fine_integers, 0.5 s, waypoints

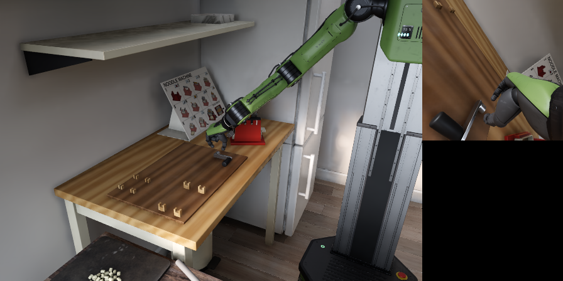R 299 -602 875, -35 -7 -94, 11 -99 3, 20, tips 15 23 125, 15 71 125, 6 43 74, -10 40 66. Base. Camera 1365 46 1467, -77 -49 -41, -54 84 0
29855,-60232,87545,30374,1552,-5512,1978,1523,2251,12452,1518,7116,12522,635,4343,7449,-975,4008,6648,0,0,0

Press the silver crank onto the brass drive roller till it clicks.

29971,-60251,84624,30842,1544,-5268,1978,1537,2235,12454,1502,7070,12531,629,4341,7479,-975,4010,6675,-2,0,2
